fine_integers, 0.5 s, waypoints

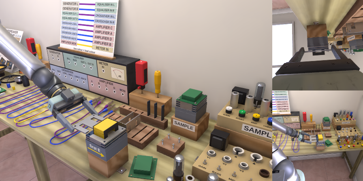R 437 -175 130, 0 -87 -50, 100 0 0, 95. Camera 22 -727 539, 72 56 -41, 61 -79 -3
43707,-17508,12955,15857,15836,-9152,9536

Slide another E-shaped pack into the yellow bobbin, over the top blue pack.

43670,-20850,12895,15800,15782,-9221,8520
